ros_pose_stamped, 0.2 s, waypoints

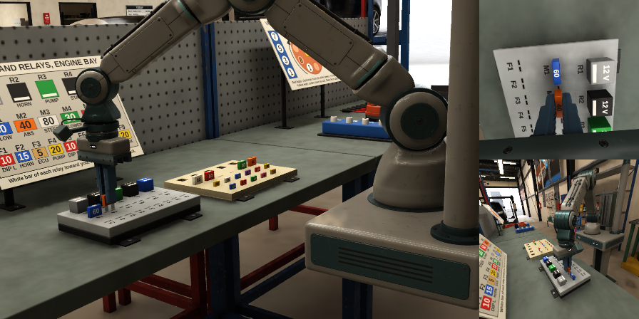R 577 303 923, -1 0 -100, 100 -2 -1, 8. Base. Camera -342 1062 1247, 59 -78 -22, -80 -60 -4
pose: {position: {x: 0.5766, y: 0.3031, z: 0.9226}, orientation: {x: -0.713, y: -0.701, z: 0.004, w: 0.002}}
gripper: {position: 0.0078}
base: {forward: 0.0000, left: 0.0000, turn_left: 0.000}

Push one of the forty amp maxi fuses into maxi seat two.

pose: {position: {x: 0.5766, y: 0.3034, z: 0.9136}, orientation: {x: -0.713, y: -0.701, z: 0.003, w: 0.002}}
gripper: {position: 0.0049}
